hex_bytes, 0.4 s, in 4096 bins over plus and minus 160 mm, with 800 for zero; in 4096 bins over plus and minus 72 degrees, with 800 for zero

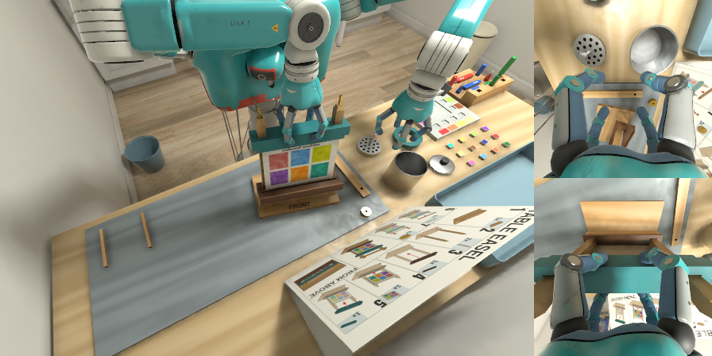R 63 407 392, 4 98 -19, 83 -14 -54, 58, tips 0 -36 122, 36 0 123, 0 35 123, -35 0 123. L 327 485 454, 0 100 -1, 95 -1 -32, 66, tips 0 40 123, 40 0 123, 0 -39 123, -40 0 123. Base. Camera 646, -2 83 55, 100 2 0

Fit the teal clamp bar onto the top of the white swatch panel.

8027FF8248008008009878006A987E9E77E68DA7F39E88DA6197E68DA80080080080080080078F800800800800800800800800800800800800800800800
